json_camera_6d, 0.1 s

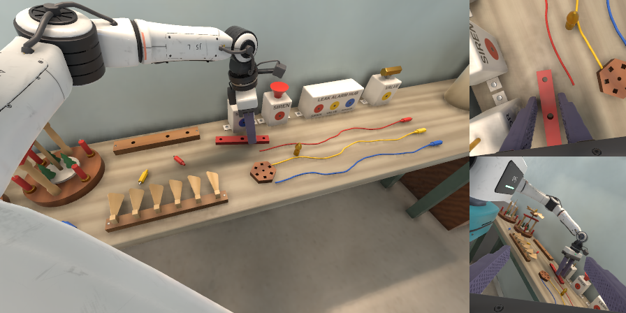R 360 103 178, -87 -32 37, 41 -89 21, 128. L 50 -67 640, 16 65 74, 4 75 -66, 37. Base. Head 24 49. Camera 466, 0 -66 -75
{"right": {"position": [0.360, 0.103, 0.178], "rotation": [-0.263, -0.336, -0.905, 0.411, -0.887, 0.210], "gripper": 0.128}, "left": {"position": [0.050, -0.067, 0.640], "rotation": [0.987, -0.131, -0.093, 0.036, 0.746, -0.665], "gripper": 0.037}, "base": [0.000, 0.000, 0.000], "head": [0.427, 0.849]}

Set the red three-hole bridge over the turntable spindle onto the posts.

{"right": {"position": [0.360, 0.103, 0.178], "rotation": [-0.263, -0.336, -0.905, 0.411, -0.887, 0.210], "gripper": 0.128}, "left": {"position": [0.052, -0.059, 0.649], "rotation": [0.987, -0.129, -0.091, 0.037, 0.750, -0.661], "gripper": 0.037}, "base": [0.000, 0.000, 0.000], "head": [0.426, 0.849]}
